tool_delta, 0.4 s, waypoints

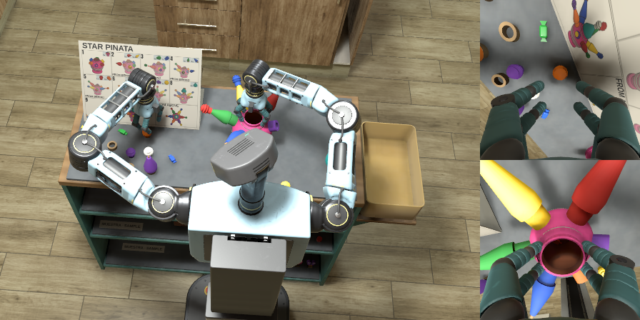R 103 1535 1119, 0 100 0, 97 0 -24, 54, tips 18 -31 130, 19 38 131, -19 38 131, -19 -31 130. L -250 1601 1130, 1 100 -1, 47 0 88, 45, tips 18 31 131, 19 -31 131, -19 -29 131, -19 30 131. Base. Camera 2566, 3 85 52, 100 -4 0

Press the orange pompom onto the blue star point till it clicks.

R500498505500500500485t500507499i501480497m501480497r501513498 L501499511500500500499t500500500m500500500r500501500 B500500500
